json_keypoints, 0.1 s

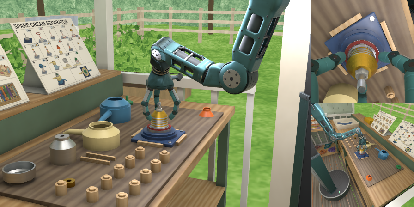R 334 -320 102, 0 1 -100, -1 100 1, 69, tips 0 -43 152, 37 21 152, -37 21 153. Base. Camera 546 991 491, -14 -96 -26, -99 15 0
{"arm": {"points": [333.1, -320.6, 221.6, 333.9, -364.1, 101.3, 333.4, -275.6, 101.9], "thumb": [0.0, -42.6, 152.4], "index": [36.8, 21.2, 152.4], "middle": [-36.9, 21.3, 152.6]}, "base": [0.0, 0.0, 0.000]}

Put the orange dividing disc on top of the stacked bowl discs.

{"arm": {"points": [333.0, -321.7, 229.5, 333.8, -365.5, 109.2, 333.3, -276.3, 109.8], "thumb": [0.0, -43.0, 152.5], "index": [36.6, 21.1, 152.4], "middle": [-37.3, 21.8, 152.6]}}
